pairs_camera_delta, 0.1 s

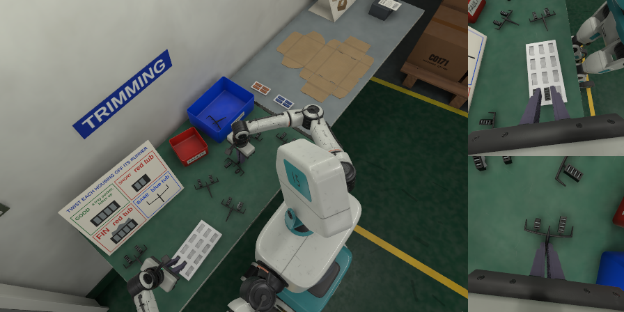R 35 17 1496, 4 47 88, -69 -62 37, 6. L -213 418 1222, 31 7 95, 81 50 -30, 23. Base. Camera 2141, -4 -47 -88

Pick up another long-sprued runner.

R: position x=-2 y=-7 z=-17 grip=-6 | L: position x=+0 y=-1 z=+1 | base forward=+0 left=+0 turn_left=+0.0
